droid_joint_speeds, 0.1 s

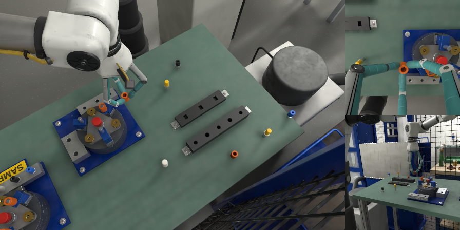R joints 62 93 -75 122 -96 78 -4, 318 -390 153, 0 1 -100, -83 -56 0, 14, tips 0 -11 199, 13 8 199, -11 7 199. Torso joints 484. Base. Camera 593 -598 742, -21 35 -91, 86 51 -1

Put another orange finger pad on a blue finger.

[0.13, 0.65, -0.10, -0.01, 0.26, -0.08, -0.63, 1.00, 0.000, 0.000, 0.000, 0.000, 0.000, 0.000, 0.000, 0.000, 0.000, -0.008, 0.000, 0.000, 0.00]
